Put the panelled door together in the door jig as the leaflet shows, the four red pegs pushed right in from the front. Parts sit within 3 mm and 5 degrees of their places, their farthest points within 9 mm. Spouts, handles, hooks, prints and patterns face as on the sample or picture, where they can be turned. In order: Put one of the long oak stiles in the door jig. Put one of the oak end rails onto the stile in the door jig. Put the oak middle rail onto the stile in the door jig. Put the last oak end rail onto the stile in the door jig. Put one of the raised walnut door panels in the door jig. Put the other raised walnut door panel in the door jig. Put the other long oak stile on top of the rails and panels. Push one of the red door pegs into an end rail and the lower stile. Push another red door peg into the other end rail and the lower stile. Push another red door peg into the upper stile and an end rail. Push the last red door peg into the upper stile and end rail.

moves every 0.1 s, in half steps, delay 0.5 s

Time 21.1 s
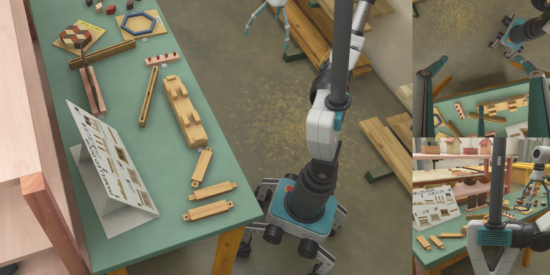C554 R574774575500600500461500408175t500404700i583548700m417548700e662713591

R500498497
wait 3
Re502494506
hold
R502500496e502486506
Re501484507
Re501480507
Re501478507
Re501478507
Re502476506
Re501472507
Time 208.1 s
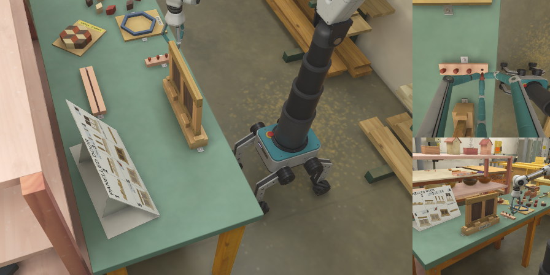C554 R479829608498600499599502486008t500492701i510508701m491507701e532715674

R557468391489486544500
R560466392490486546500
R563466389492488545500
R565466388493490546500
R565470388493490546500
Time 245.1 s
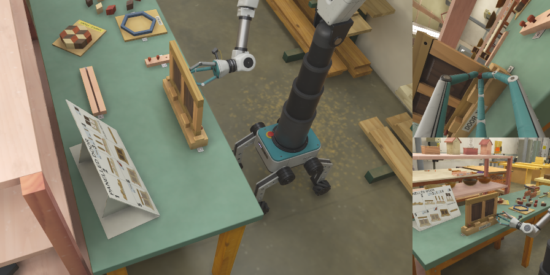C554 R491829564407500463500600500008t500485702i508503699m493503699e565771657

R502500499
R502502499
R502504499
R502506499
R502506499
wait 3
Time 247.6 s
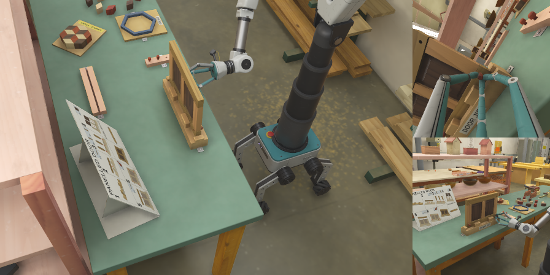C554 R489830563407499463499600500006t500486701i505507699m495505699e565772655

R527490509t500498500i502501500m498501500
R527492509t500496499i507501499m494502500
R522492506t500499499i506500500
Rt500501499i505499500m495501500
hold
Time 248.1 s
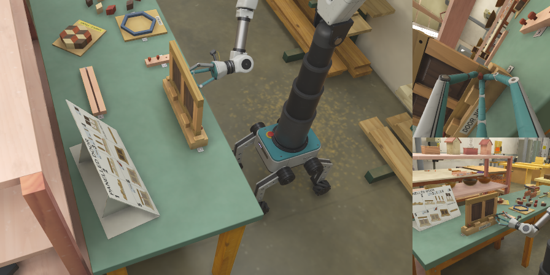C554 R489830563407500464500600500010t500484701i506509699m494506699e564772655

Ri501499500
hold
hold
Rt500506499i496497500m503498500
hold
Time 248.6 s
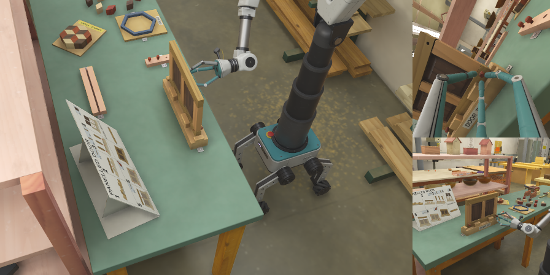C554 R493829564407500463500600500020t500482700i513509699m487508699e566771658

Rt500505500
Rt500504500i496498500m503498500
Rt500504500i496498500m503498500
Rt500505500i496498500m503498500
Rt500504500i496498500m503498500
Rt500504500i496498500m503498500
Rt500504500i496497500m503498500
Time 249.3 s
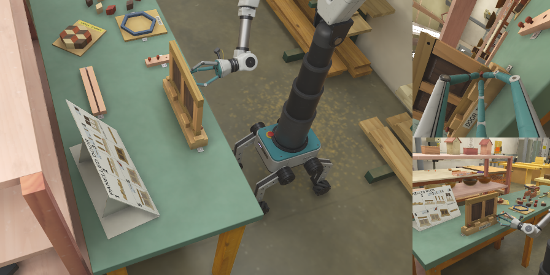C554 R493829565407500463500600500010t500489699i510506699m489506699e566771658

Rm504498500
hold
R500498500t500504499i495497498m503498499
Rt500507497i492495496m506496497
R497498500
R494498499
R489496496t500506498i493495497
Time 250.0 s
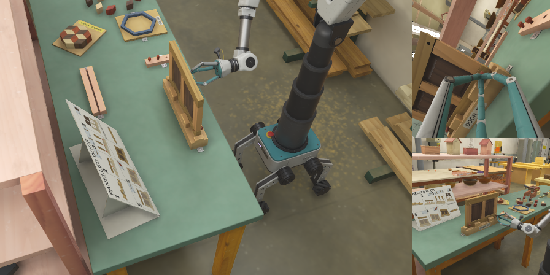C554 R493829565407500463500600500000t500495700i505504701m494504700e566771658

R485496494
R483494491
R483494491t500505498i494495498
Rt500515494i482488492m518490492
Rt500526488i470481483m530483483
Rt500530485i464478479m535480479
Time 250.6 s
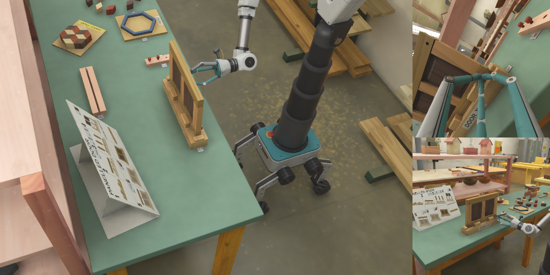C554 R492829565407500463500600500000t500496700i504504699m494503700e566771658

Rt500526488i468480482m531482482
Rt500520491i475483487m525486487
Rt500515494i482487491m518490491
R493496495t500509497i489491495m512494495
R489496493t500508498i491492497m509495497
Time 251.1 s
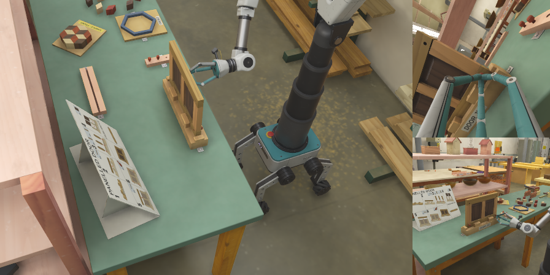C554 R491829564407500463500600500000t500497699i503504699m495503699e565771657

R483494491t500509497i489491496m511494496
R477494490t500511496i488491495m513493495
R476494489t500512495i486490494m514492494
R476494489t500513495i485489494m516492493
Rt500514494i484488493m517491492
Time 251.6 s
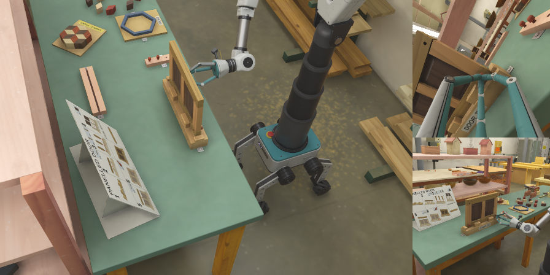C554 R491829564407500463500600500000t500496699i502504699m494503699e565771657

Rt500515494i483488493m518491492
Rt500516494i482487492m520490491
Rt500515494i484488493m518491492
Rt500509497i490492497m511495496
Rt500508497i492492497m510496496
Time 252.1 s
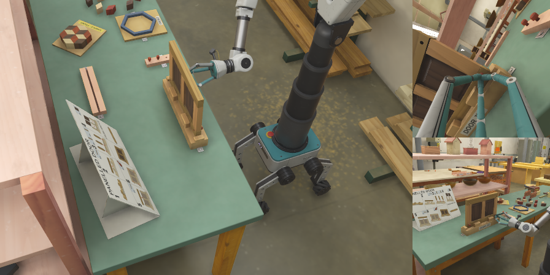C554 R488829563407500463500600500000t500496699i502504698m494502699e564771656

R489494496
R502494499t500510497i490492497m512495496
R519492505502500499500t500511496i489491496m513494495
R537490512502500496500t500512496i487490495m514493494
R545486515507498489500t500513495i485489493m515492493
R537478514512496480500t500514494i484488492m517491492
R518468506516496472500t500515494i482487491m518490492
R504462502520494467500t500516493i481486490m519490491e479450560
